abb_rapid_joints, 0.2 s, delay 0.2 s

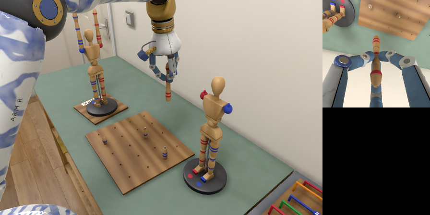R joints -25 33 -4 65 1 73 -53, 592 220 306, 15 4 -99, 25 97 7, 8, tips 0 -12 146, 10 6 146, -11 6 146. Torso joints 590. Base. Camera 204 -283 624, 48 67 -56, 81 -59 -1
MoveAbsJ [-25.4,32.6,-4.2,65.5,1.1,73.3,-53.3], vmax, fine, tool0;
g_MoveTo 7.9;
Set_thumb [0.0,-12.0,145.8];
Set_index [9.8,6.5,145.9];
Set_middle [-10.6,5.9,145.9];
Set_torso [590.0];
Set_base [0.0,0.0,0.0];

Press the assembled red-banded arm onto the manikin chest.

MoveAbsJ [-18.1,31.1,-5.7,56.1,2.2,84.5,-56.6], vmax, fine, tool0;
g_MoveTo 11.2;
Set_thumb [0.0,7.9,133.8];
Set_index [-13.3,-9.5,127.9];
Set_middle [15.3,-6.3,127.9];
Set_base [-0.2,-0.1,0.0];
